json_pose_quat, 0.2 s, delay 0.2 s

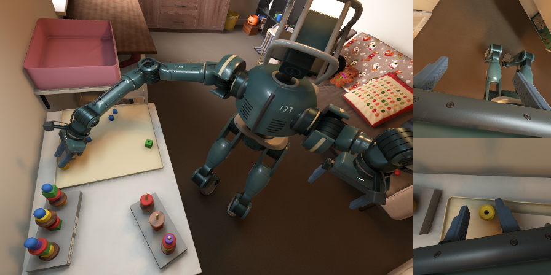R 661 -512 67, 61 -20 -77, -31 -95 0, 44. L 299 292 320, 0 0 -100, 0 -100 0, 110. Base. Camera 753 79 778, -60 -27 -76, -57 80 17
{"right": {"position": [0.661, -0.512, 0.067], "rotation": [0.054, 0.929, -0.146, 0.334], "gripper": 0.044}, "left": {"position": [0.299, 0.292, 0.320], "rotation": [0.000, 1.000, 0.000, 0.000], "gripper": 0.110}, "base": [0.000, 0.000, 0.000]}

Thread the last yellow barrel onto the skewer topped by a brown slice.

{"right": {"position": [0.662, -0.516, 0.057], "rotation": [0.055, 0.929, -0.146, 0.335]}, "left": {"position": [0.300, 0.293, 0.320]}}
